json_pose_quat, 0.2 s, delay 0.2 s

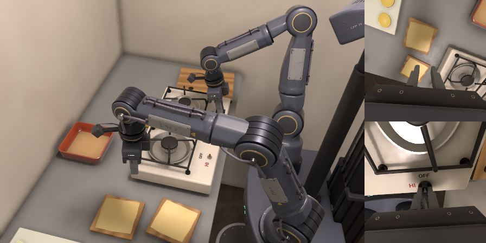R 300 -269 95, -26 2 -96, -8 -100 0, 11. L 526 152 215, 0 0 -100, 16 -99 0, 26. Base. Camera 331 791 1008, 8 -72 -68, -99 -14 3
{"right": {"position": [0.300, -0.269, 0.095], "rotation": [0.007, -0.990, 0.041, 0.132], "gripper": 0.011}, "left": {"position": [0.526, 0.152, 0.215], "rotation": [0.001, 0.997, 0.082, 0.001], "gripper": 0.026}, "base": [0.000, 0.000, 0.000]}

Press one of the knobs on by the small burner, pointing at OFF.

{"right": {"position": [0.301, -0.269, 0.095], "rotation": [0.007, -0.990, 0.041, 0.133], "gripper": 0.027}}
